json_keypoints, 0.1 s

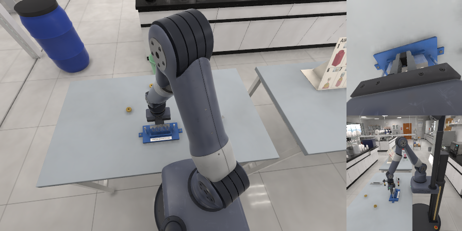R 388 170 42, 0 0 -100, -1 -100 0, 16. Base. Head -7 58. Camera 9 146 735, 52 -6 -85, -12 -99 0
{"arm": {"points": [388.1, 170.1, 161.6, 388.2, 188.1, 41.6, 388.0, 152.4, 41.6]}, "base": [0.0, 0.0, 0.000], "head": [-0.121, 1.018]}

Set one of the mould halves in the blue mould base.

{"arm": {"points": [387.5, 169.3, 161.0, 387.6, 196.2, 41.0, 387.3, 142.5, 41.0]}, "base": [0.0, -0.1, 0.000], "head": [-0.121, 1.017]}
